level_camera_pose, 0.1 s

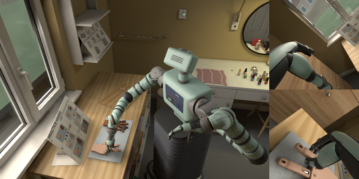R -184 1093 861, 0 100 0, -33 0 -94, 13, tips 12 24 104, 18 49 105, 3 50 105. L 175 681 587, -42 91 -2, 91 42 4, 81, tips 13 10 103, 18 -89 104, 3 -90 105. Base. Camera 1930, -2 58 82, 100 3 0
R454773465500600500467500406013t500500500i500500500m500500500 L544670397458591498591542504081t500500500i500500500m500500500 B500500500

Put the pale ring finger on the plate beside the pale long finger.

R454774465500600500466500406000t501511497i499492497m500498499
